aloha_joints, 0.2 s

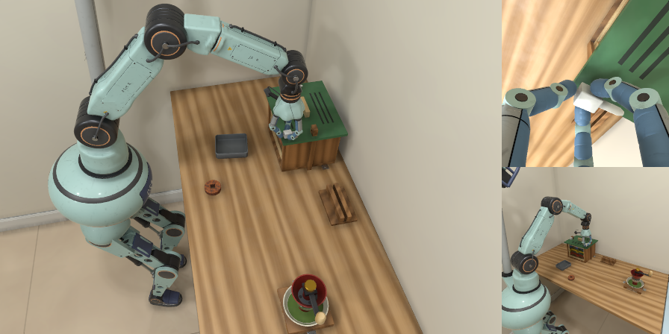R joints -6 27 84 -1 61 -9, 535 55 213, -1 -1 -100, 96 27 -1, 19, tips 0 -19 147, 16 6 146, -16 5 146. Torso joints 269. Base. Camera 436 -863 1164, -1 63 -77, 100 1 -1
[-0.106, 0.468, 1.466, -0.024, 1.071, -0.154, 0.13, 0.000, -0.019, 0.147, 0.016, 0.006, 0.146, -0.016, 0.005, 0.146, 0.269, 0.000, 0.000, 0.000]

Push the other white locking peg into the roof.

[-0.127, 0.523, 1.394, -0.025, 1.080, -0.086, 0.03, 0.000, -0.019, 0.147, 0.005, 0.004, 0.142, -0.005, 0.004, 0.142, 0.269, 0.000, 0.000, 0.000]
